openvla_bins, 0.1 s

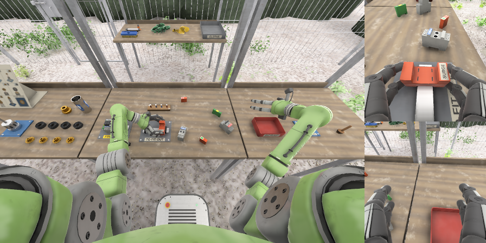R 464 -102 691, -7 -33 94, 100 -8 5, 126, tips 18 -74 147, 18 74 147, -18 74 147, -18 -74 147. L -137 37 797, 79 35 51, 0 82 -57, 76, tips 18 46 146, 18 -46 146, -18 -46 146, -18 46 146. Base. Head 0 54. Camera 717, 0 -58 -81

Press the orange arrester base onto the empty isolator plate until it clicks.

128 128 128 128 128 128 255 128 128 128 128 128 128 128 128 128 128 128 128 128 129 130 128 128 128 124 128 128 128 128 128 128 128 128 128 128 128 128 128 128 128 128 128
